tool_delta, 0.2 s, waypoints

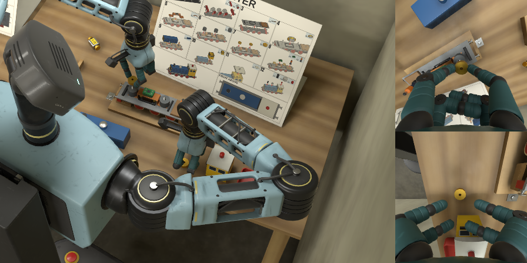R 67 1417 824, 0 100 0, 36 0 93, 40, tips 19 -28 114, 19 28 115, -19 14 107, -19 -20 111. L -76 1348 1027, 0 100 0, -63 0 77, 18, tips 18 18 132, 19 -17 133, -19 19 81, -19 -12 105. Base. Camera 1459, 5 84 54, 100 -6 0

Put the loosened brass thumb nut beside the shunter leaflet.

R517519474500500498496t500502496i500498496m500512503r500494499 L488517495500500594486t500490497i500518493m500501504r500491487 B500500500
